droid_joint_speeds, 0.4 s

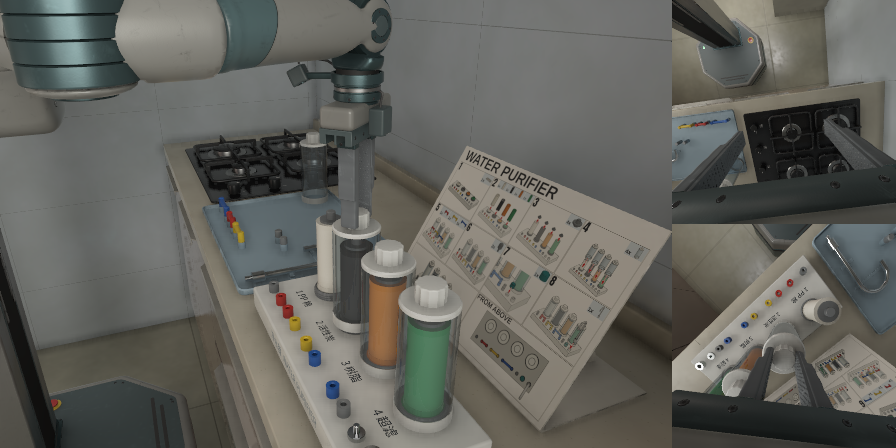R joints 90 76 -91 100 -90 89 -106, 531 -538 236, 0 0 -100, 76 64 0, 34. L joints 125 77 -91 126 -62 111 -125, 381 414 452, 0 0 -100, 0 100 0, 128. Torso joints 785. Base. Camera 239 -1180 532, 34 85 -40, 93 -38 -1

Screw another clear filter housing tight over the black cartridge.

[-0.04, 0.00, 0.03, 0.00, -0.01, 0.00, 2.01, 0.99, -0.01, 0.01, -0.01, 0.01, -0.01, -0.01, 0.00, 0.00, 0.006, 0.000, 0.000, 0.000]
